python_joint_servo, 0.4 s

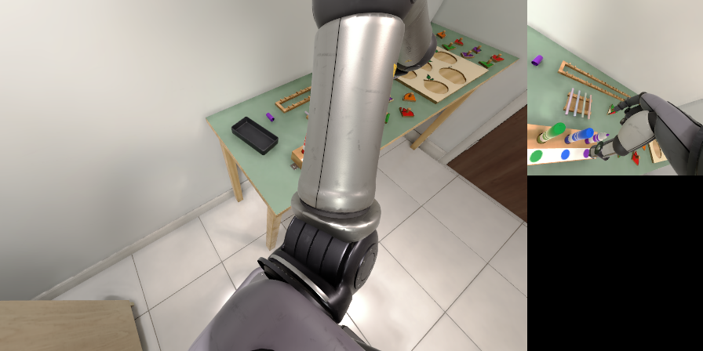R joints 152 23 -84 100 80 -43 -86, 232 -625 202, 4 -3 -100, 67 -75 5, 47, tips 13 -2 105, 13 79 106, 5 36 62, -8 34 55. Torso joints 682. Base. Head -48 58. Camera 95 -55 580, 35 -39 -85, -75 -66 0
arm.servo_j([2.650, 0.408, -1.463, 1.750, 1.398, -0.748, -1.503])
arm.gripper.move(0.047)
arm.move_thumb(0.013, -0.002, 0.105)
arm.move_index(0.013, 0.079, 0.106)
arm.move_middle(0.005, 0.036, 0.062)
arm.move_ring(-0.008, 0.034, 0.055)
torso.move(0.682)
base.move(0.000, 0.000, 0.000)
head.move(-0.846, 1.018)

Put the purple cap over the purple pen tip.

arm.servo_j([2.314, 0.138, -1.413, 1.735, 1.340, -0.701, -0.804])
arm.gripper.move(0.023)
arm.move_thumb(0.013, 0.014, 0.105)
arm.move_index(0.013, 0.062, 0.106)
arm.move_ring(-0.008, 0.034, 0.056)
head.move(-0.844, 1.017)
